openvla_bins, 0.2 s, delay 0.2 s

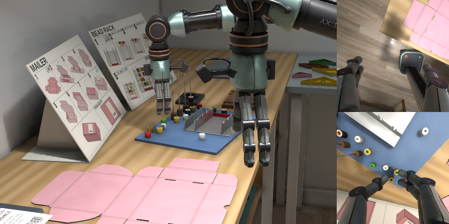R -20 -14 1650, 4 94 33, 18 32 -93, 21, tips 0 -19 145, 12 19 147, -12 18 146. L 128 45 918, 2 95 32, -8 -32 94, 126, tips 0 75 145, 12 -74 147, -12 -74 147. Base. Camera 599, -2 -95 -32

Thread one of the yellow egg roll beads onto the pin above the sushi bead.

127 130 128 129 126 126 42 128 128 128 128 128 128 128 128 128 128 128 128 128 128 128 255 128 128 128 128 128 128 128 128 128 128 128 128
